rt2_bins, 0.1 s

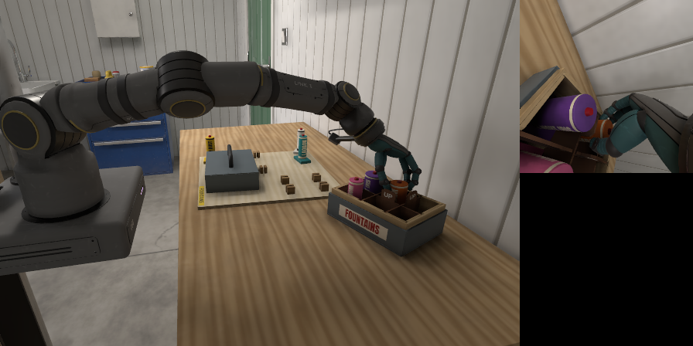R 719 -90 86, 2 -46 -89, 100 -1 3, 29, tips 13 17 104, 19 58 105, 3 58 105. Base. Camera 309 -610 370, 20 90 -39, 98 -22 -1

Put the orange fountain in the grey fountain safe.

0 128 128 128 128 128 128 168 128 127 128 128 130 128 128 129 129 128 128 128
